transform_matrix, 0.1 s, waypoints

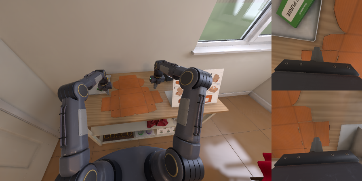R 599 -260 105, 0 3 -100, 3 -100 -3, 0. L 650 171 34, 0 -3 -100, 4 -100 3, 0. Base. Head -8 47. Camera 54 -11 676, 68 -9 -73, -14 -99 0
right matrix: 0.999 0.034 -0.004 0.599 0.034 -0.999 0.028 -0.260 -0.003 -0.028 -1.000 0.105; gripper: 0.000
left matrix: 0.999 0.043 0.002 0.650 0.043 -0.998 -0.035 0.171 0.001 0.035 -0.999 0.034; gripper: 0.000
base: 0.000 0.000 0.000
head: -0.138 0.814

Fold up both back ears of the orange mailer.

right matrix: 1.000 0.000 -0.001 0.655 0.000 -1.000 0.001 -0.258 -0.001 -0.001 -1.000 0.062; gripper: 0.001
left matrix: 0.999 0.043 0.004 0.649 0.044 -0.998 -0.033 0.170 0.002 0.033 -0.999 0.035
base: 0.000 0.001 0.000
